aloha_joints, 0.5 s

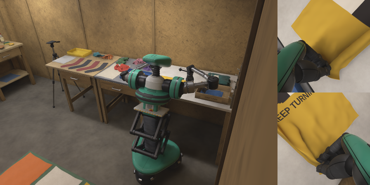R joints 114 63 -95 118 88 -84 48, 455 -197 53, -45 -6 -89, 88 13 -46, 0, tips 14 36 126, 22 50 126, 1 51 127, -13 47 122, -27 49 109. L joints 72 52 -47 118 69 -103 41, 471 183 55, -39 9 -91, -90 19 40, 0, tips 16 -45 125, 22 -51 126, 4 -51 128, -12 -47 122, -27 -49 110. Torso joints 141. Base. Camera -1395 -652 1164, 74 42 -53, 46 -89 -5
[1.265, 0.903, -0.823, 2.051, 1.210, -1.798, 0.717, 0.00, 0.016, -0.045, 0.125, 0.022, -0.051, 0.126, 0.004, -0.051, 0.128, -0.012, -0.047, 0.122, -0.027, -0.049, 0.110, 1.995, 1.099, -1.657, 2.067, 1.540, -1.461, 0.832, 0.00, 0.014, 0.036, 0.126, 0.022, 0.050, 0.126, 0.001, 0.051, 0.127, -0.013, 0.047, 0.122, -0.027, 0.049, 0.109, 0.141, 0.000, 0.000, 0.000]

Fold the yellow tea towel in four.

[1.223, 0.919, -0.840, 2.074, 1.197, -1.781, 0.725, 0.00, 0.020, -0.078, 0.109, 0.019, -0.031, 0.117, 0.005, -0.039, 0.121, -0.012, -0.048, 0.122, -0.027, -0.049, 0.110, 1.998, 1.116, -1.715, 2.106, 1.524, -1.428, 0.854, 0.00, 0.019, 0.073, 0.109, 0.018, 0.030, 0.117, 0.005, 0.039, 0.120, -0.012, 0.047, 0.121, -0.028, 0.050, 0.109, 0.141, 0.000, 0.000, 0.000]
